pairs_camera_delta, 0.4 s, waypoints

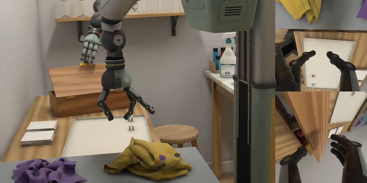R -241 -137 2046, -18 88 -45, 27 -39 -88, 58, tips 0 -41 144, 23 35 147, 0 35 146, -23 35 147. L -59 73 1351, 6 98 21, -100 6 -3, 30, tips 0 25 145, 23 -103 129, 0 -23 147, -23 -102 130. Base. Camera 511, -5 -98 -22

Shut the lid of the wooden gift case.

R: position x=-5 y=+22 z=+22 rotation rx=-2.8 ry=+0.9 rz=+2.0 grip=-5 thumb thumb_x=+0 thumb_y=+5 thumb_z=+0 index index_x=+0 index_y=+0 index_z=+0 middle middle_x=+0 middle_y=+0 middle_z=+0 ring ring_x=+0 ring_y=+0 ring_z=+0 | L: position x=+0 y=+0 z=+0 rotation rx=+0.1 ry=+0.0 rz=+0.0 grip=+1 thumb thumb_x=+0 thumb_y=+0 thumb_z=+0 index index_x=+0 index_y=+0 index_z=+0 middle middle_x=+0 middle_y=+0 middle_z=+0 ring ring_x=+0 ring_y=-2 ring_z=-2 | base forward=+0 left=+0 turn_left=+0.0
